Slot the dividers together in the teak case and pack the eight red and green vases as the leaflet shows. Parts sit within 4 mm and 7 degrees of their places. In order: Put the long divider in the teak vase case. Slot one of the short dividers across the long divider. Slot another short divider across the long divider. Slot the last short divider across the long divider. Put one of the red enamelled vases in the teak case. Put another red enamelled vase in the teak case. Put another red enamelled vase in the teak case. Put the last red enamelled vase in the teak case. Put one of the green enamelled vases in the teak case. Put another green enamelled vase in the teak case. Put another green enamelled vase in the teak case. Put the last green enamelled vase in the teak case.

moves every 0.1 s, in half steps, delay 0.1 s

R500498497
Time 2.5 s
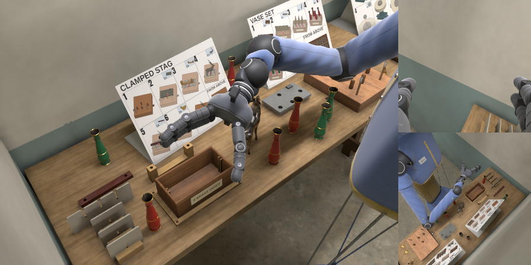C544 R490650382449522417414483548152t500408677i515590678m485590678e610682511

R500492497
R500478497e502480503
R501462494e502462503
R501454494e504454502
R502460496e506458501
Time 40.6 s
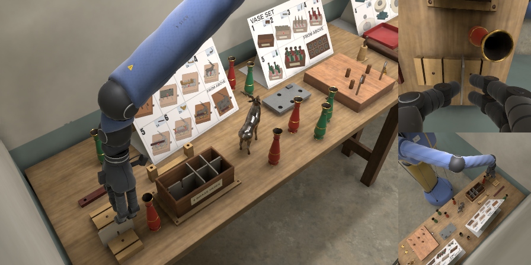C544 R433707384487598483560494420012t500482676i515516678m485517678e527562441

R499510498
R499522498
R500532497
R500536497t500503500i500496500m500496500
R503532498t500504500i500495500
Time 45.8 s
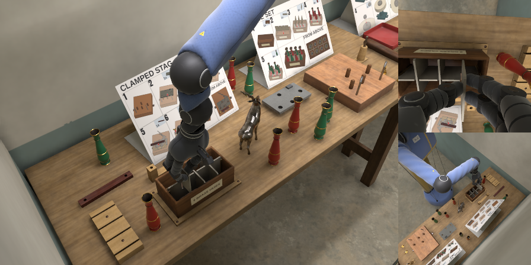C544 R476700411482598512420493441000t500488676i515509678m485510678e553566475

R502542496
R500542497e498526497
R500538497
R500526497
R502516496
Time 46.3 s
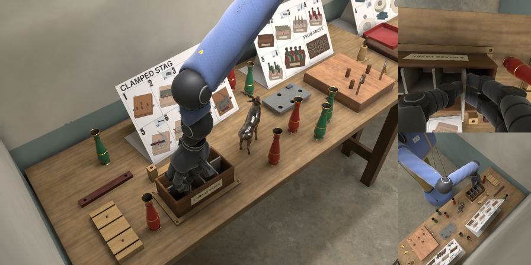C544 R476711411482598512420493441000t500488676i515509678m485510678e552574474

hold
R500500497
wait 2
R500496497t500509496i500493497m500494498
Rt500503499i500498499m500498499
R500496497t500499500i500501500m500501500
Rt500498500i500502500m500502500
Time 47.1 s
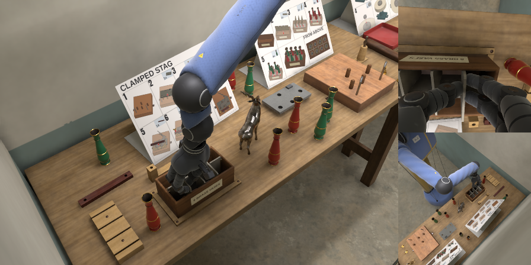C544 R476712411482598512420492441000t500488676i515510678m485510678e552575474

Rt500497500i500503500m500503500
hold
Rt500498500
Ri500503500m500502500
hold
hold
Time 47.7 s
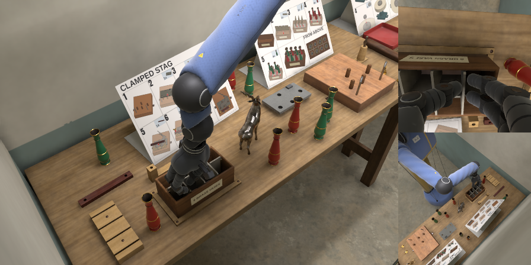C544 R476712411482598512420492441008t500484676i515514678m485514678e552575474

R500480497
R499460496501498502500t500499500
R497434492502490503500
R491418484505480504500t500495500i500504500m500505500e499442506
R473410470510466507500t500487500i500513500m500513500e485428486
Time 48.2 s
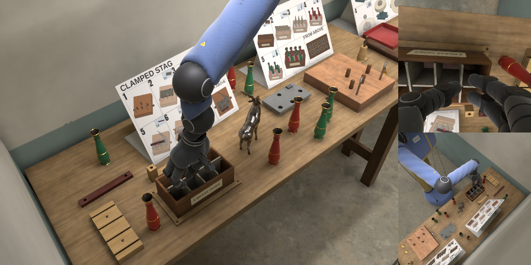C544 R475703410480597512423492436010t500483676i515515678m485515678e552571475

R454414452513454510500t500487500i500514500m500514500
R438436434516450511500
R429464429516452511500
R432496436516460511500e452492443
R441518449514468509500
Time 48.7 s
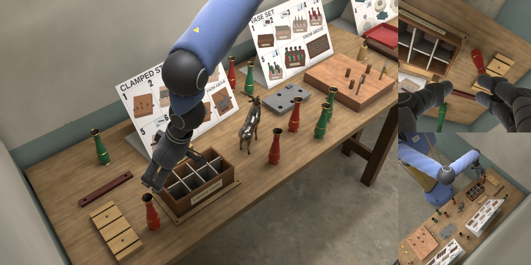C544 R461687396466593513456496410037t500469676i515529678m485529678e545556466

R462524466509480506500
R478518481504490505500
R492510493
hold
hold
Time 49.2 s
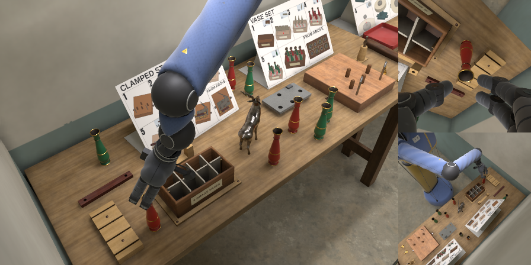C544 R453691390461591513468500405038t500469676i515530678m485530678e538558458

hold
R499510498
R499522498
R500532500
R500534500t500504500i500495500m500496500
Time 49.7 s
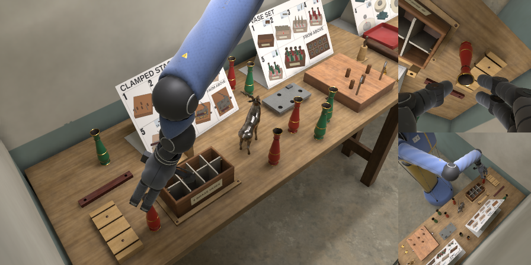C544 R453695390461591513468500405038t500469676i515530678m485530678e538561458

R500530497t500511500i500488500m500488500
R501522494t500511500i500488500
R500510497t500511500i500488500m500488500e496504495
Rt500501499i500499499m500499499e498498497
R500496497502500499500t500503498i500498498m500499498
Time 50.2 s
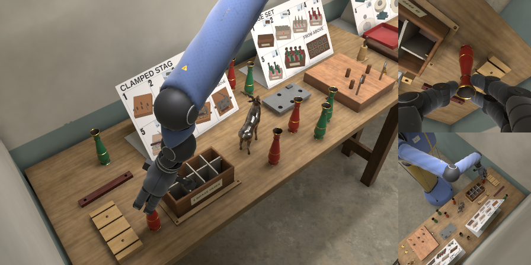C544 R452701390461591513468500405016t500480677i515518679m485519679e537565457

Rt500506496i500497497m500497497
Ri500496498m500496498
Rt500506498i500495499m500495499
hold
Rm500495499
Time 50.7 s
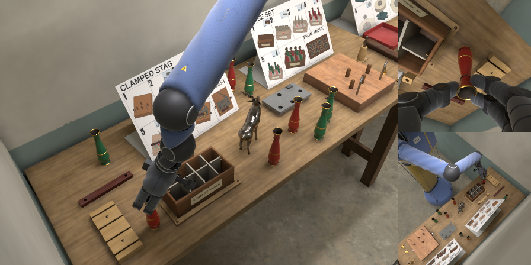C544 R452701390461591513468500405015t500481675i515518677m485519677e537565456

hold
Ri500495498
hold
R501496494
hold
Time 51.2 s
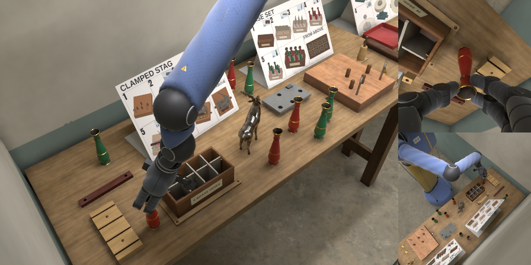C544 R452701390461591513468500405015t500481675i515518677m485519677e537565456

hold
hold
R502480499
R502458499
R502426499
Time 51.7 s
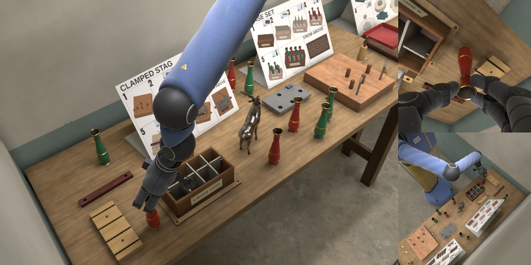C544 R453699390461591514468500405015t500481675i515518677m485519677e537564456

R504404502e516436515
R518394521499502498500e529426528
R533394540498504497500e547426545
R550408563498504494500e560440560
R562426579498504494500e572452569
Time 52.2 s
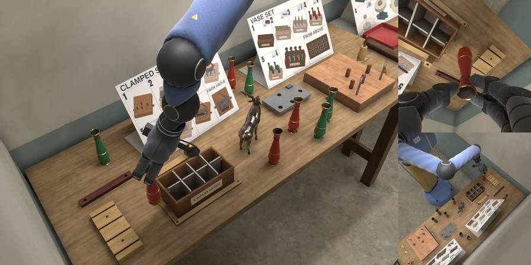C544 R457674396462592513466499406015t500481675i515517677m485519677e543547463

R569444588498504494500e581462574
R575458589497504492500e589470575
R579470591497504492500e594478575
R581480591498504494500e597490572
R581496591498504494500e596500568
